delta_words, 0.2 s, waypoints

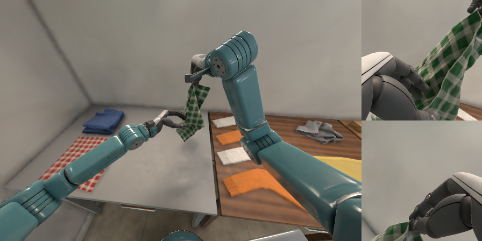R 54 205 438, -9 91 42, -19 -42 89, 0, tips 15 43 125, 22 52 126, 4 46 125. L 13 361 385, 95 31 10, 7 9 -99, 32, tips 15 -24 125, 21 -70 125, 4 -70 125. Base. Head -9 43. Camera 1411, 0 68 73, 100 0 0

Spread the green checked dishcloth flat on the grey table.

R up 1 ccw 1 open 1t506539477i496474485m502489492 L right 14 down 4 away 1 tipaway 0 open 1t500500500i500500500m500500500 B500500500 E500500
